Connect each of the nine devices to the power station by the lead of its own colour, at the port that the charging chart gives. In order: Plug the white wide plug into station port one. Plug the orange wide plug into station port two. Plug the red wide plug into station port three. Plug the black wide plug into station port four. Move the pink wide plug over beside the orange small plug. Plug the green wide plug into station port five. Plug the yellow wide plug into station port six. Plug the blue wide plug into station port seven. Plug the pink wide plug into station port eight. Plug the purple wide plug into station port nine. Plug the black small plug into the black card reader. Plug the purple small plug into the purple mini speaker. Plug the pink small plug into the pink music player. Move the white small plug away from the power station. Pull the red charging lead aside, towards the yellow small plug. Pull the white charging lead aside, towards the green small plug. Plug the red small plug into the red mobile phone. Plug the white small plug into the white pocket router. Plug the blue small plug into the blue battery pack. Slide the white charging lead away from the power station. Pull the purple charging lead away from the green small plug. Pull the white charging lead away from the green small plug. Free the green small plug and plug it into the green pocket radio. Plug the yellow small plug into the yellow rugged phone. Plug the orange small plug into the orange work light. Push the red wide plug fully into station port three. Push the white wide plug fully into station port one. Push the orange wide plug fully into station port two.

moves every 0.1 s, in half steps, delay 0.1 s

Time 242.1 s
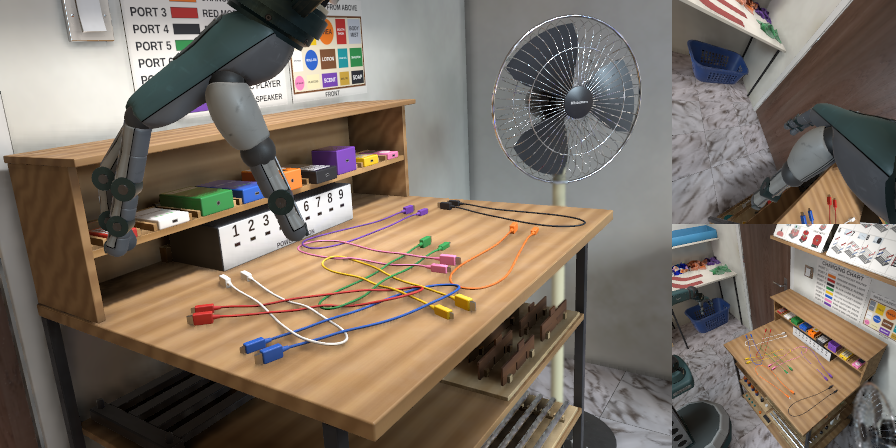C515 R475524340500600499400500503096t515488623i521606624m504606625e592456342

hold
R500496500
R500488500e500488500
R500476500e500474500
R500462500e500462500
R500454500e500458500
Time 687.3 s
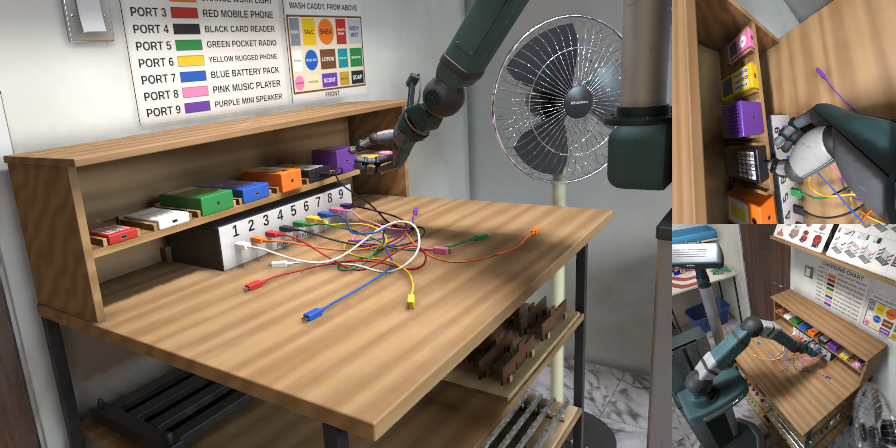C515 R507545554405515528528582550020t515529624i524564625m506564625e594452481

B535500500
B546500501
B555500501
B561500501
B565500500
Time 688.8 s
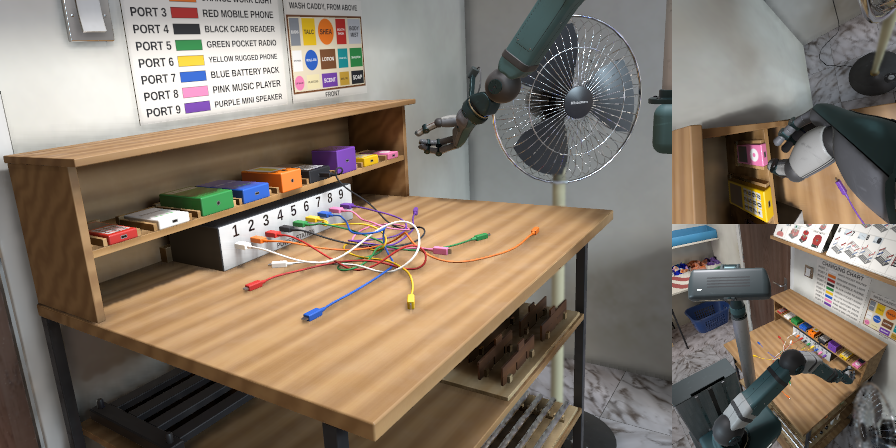C515 R547545607405515528528582550020t515529624i524564625m506564625e634452534

R499502496508492494500t500497500i500503500m500503500
R499504496514484485500
R495508486522472474500
R492510482530464468500
R492512480533460465500
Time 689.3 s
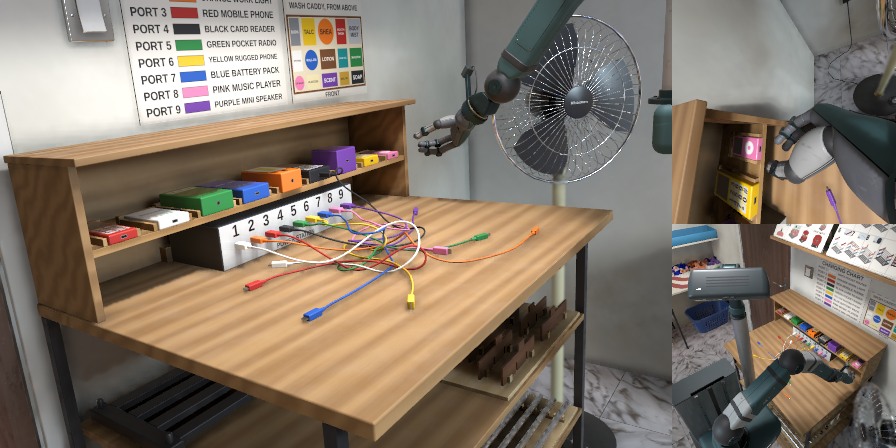C515 R546547604405528514530567568026t515526624i524567625m507567625e634452534

R490512479535458463500
R489512479535456465500
R489512479535456465500
R489512479533456465500
R489510477532456467500
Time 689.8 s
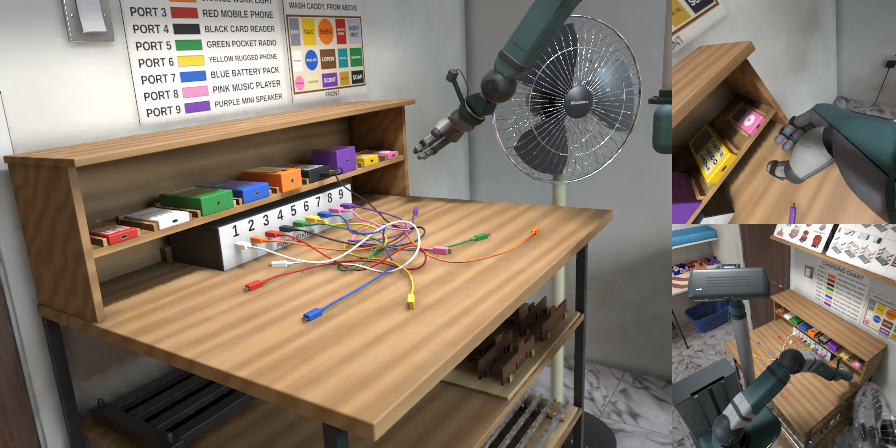C515 R544552598418557492514534593026t515526624i524567625m507567625e633453533

R487512476532456467500
R487512476532454467500
R487512476534454467500
R487512474534452469500
R487512474532452468500
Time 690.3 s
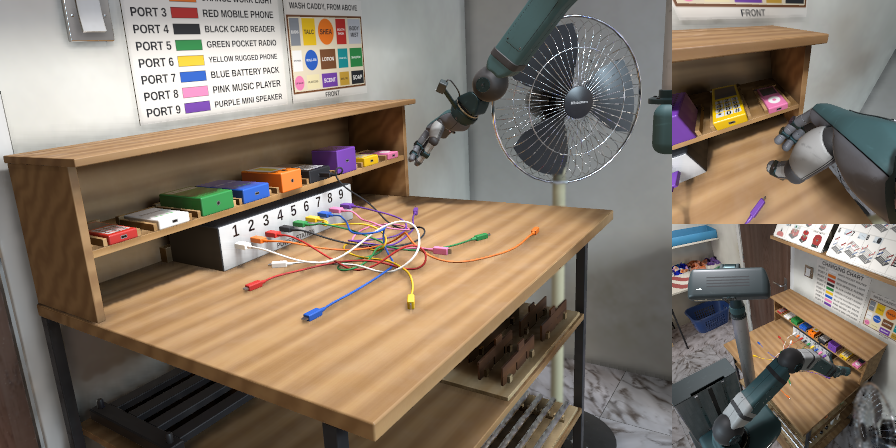C515 R542555593441579484484508598026t515526624i524567625m507567625e631454532

R487512474532452468500
R487514474532452470500
R488514473532452470500
R488514473531452472500
R488514473531450472500
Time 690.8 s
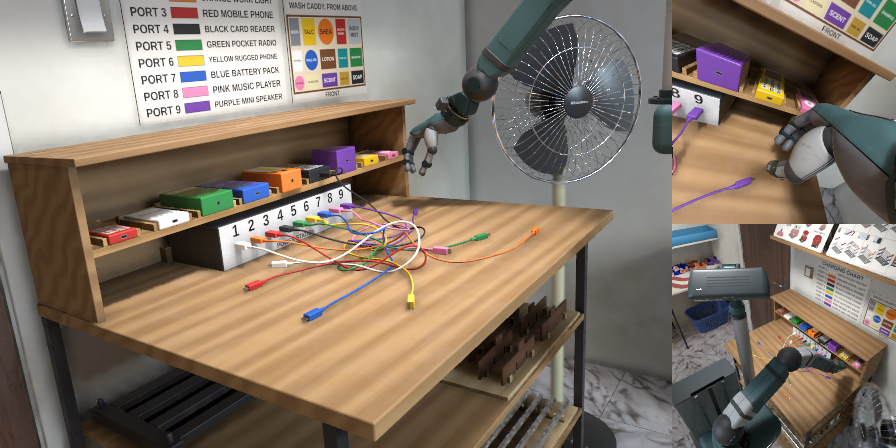C515 R540560586475596492439490579026t515526624i524567625m507567625e628456530

R488514473533450473500
R488514471533450473500
R490516471531450472500
R492516471531452474500
R493512478525460481500
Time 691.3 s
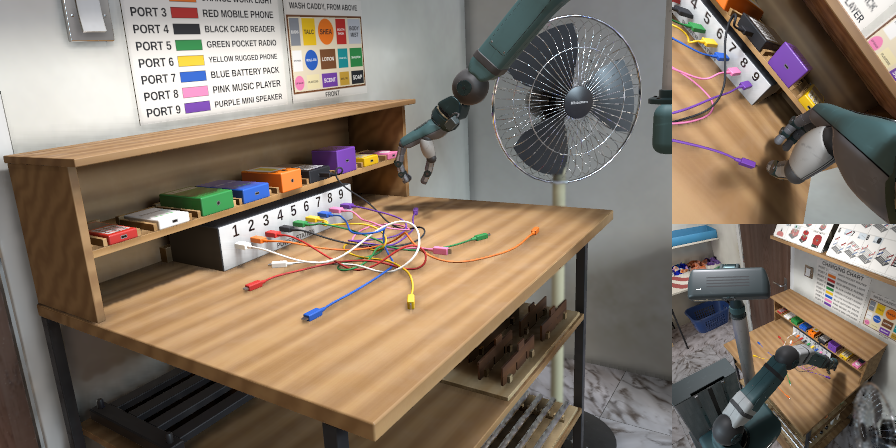C515 R539564580498599515409492541026t515526624i524567625m507567625e624458527

R496508483518472486500
R496504489510484492500
hold
hold
hold
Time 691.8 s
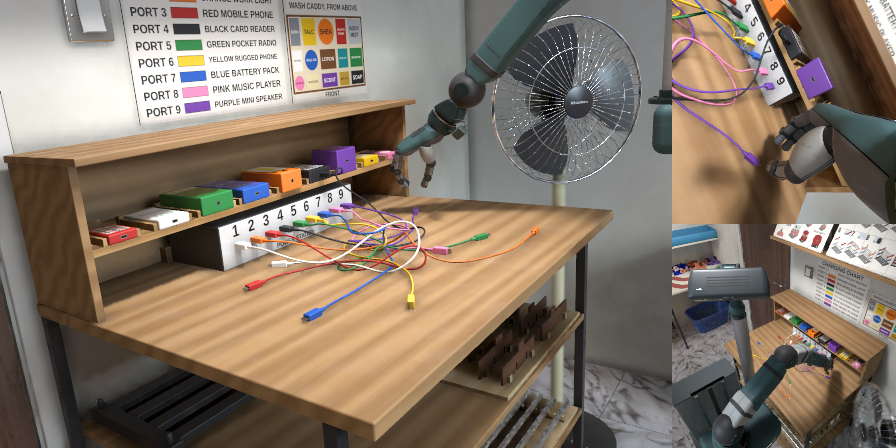C515 R538565578501597524404495527026t515526624i524567625m507567625e623458526

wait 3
R503504507491510502500
R504508511483522504500
R506512518473536508500
R508518520469544511500
R503530513473538510500
